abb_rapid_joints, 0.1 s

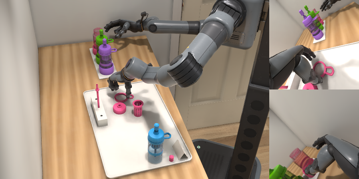R joints 8 7 -16 84 25 -12 65, 676 -99 99, 51 82 -25, 85 -52 0, 76, tips 17 1 124, 28 93 125, 6 93 125, -13 40 67. L joints 21 84 -66 120 18 -27 60, 471 270 47, 1 1 -100, -93 37 0, 69, tips 17 -4 124, 27 -89 125, 6 -90 125, -13 -40 67. Torso joints 770. Camera -85 1511 1183, 28 -72 -64, -93 -37 0
T_ROB_R: MoveAbsJ [8.4,6.7,-15.6,83.6,24.9,-11.7,64.6], vmax, fine, tool0;
T_ROB_R: g_MoveTo 76.0;
T_ROB_R: Set_thumb [17.1,0.7,123.8];
T_ROB_R: Set_index [27.8,93.1,125.0];
T_ROB_R: Set_middle [5.6,93.3,125.0];
T_ROB_R: Set_ring [-13.1,40.2,66.7];
T_ROB_L: MoveAbsJ [20.5,83.6,-65.6,119.9,17.5,-27.1,60.5], vmax, fine, tool0;
T_ROB_L: g_MoveTo 68.5;
T_ROB_L: Set_thumb [16.5,-4.2,123.8];
T_ROB_L: Set_index [27.4,-89.0,124.8];
T_ROB_L: Set_middle [5.6,-89.5,124.8];
T_ROB_L: Set_ring [-13.1,-40.0,66.7];
Set_torso [769.8];

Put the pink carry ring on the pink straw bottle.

T_ROB_R: g_MoveTo 76.5;
T_ROB_R: Set_thumb [17.2,0.7,123.7];
T_ROB_R: Set_index [28.2,93.3,125.0];
T_ROB_R: Set_middle [5.6,93.5,125.0];
T_ROB_R: Set_ring [-13.3,40.2,66.8];
T_ROB_L: MoveAbsJ [20.1,83.1,-65.4,119.5,17.1,-27.3,60.7], vmax, fine, tool0;
T_ROB_L: Set_thumb [16.6,-4.4,123.7];
T_ROB_L: Set_index [27.9,-89.2,124.8];
T_ROB_L: Set_middle [5.6,-89.1,124.8];
T_ROB_L: Set_ring [-13.1,-40.0,66.8];
